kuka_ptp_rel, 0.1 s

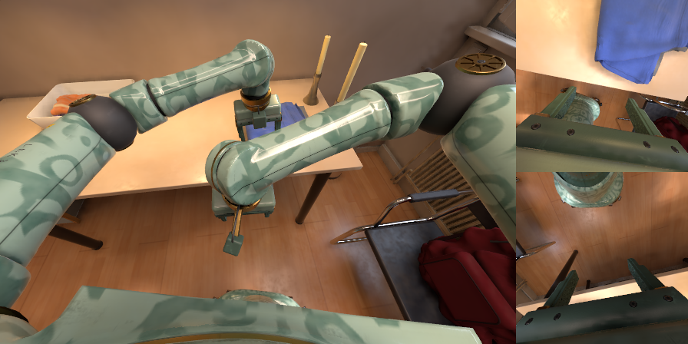R joints 103 2 -103 117 108 -94 134, 326 50 145, 11 4 -99, -19 98 2, 90. L joints 87 14 -75 79 111 -114 -67, 559 35 171, 7 -7 -99, 22 -97 8, 90. Torso joints 267. Base. Head 5 55. Camera 165 6 551, 57 5 -82, 9 -100 0

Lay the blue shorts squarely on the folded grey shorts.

R: PTP_REL {A1 0.03, A2 0.02, A3 0.00, A4 0.09, A5 -0.02, A6 0.00, A7 0.07}
L: PTP_REL {A1 0.03, A2 0.00, A3 -0.03, A4 0.07, A5 0.02, A6 -0.02, A7 0.09}
SET_base({forward -0.6, left 0.0, turn_left -0.03})
